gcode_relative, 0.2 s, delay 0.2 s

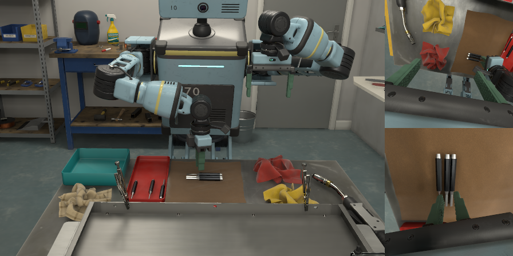R 408 5 57, 0 0 -100, 96 27 0, 21. L 450 210 329, 0 0 -100, 0 -100 0, 110. Base. Camera 1607 13 659, -93 -3 -36, -3 100 1

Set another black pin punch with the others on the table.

T1 G91 G1 X10.4 Y-14.4 Z1.0 A-0.2 B0.1 C7.2 S21.6
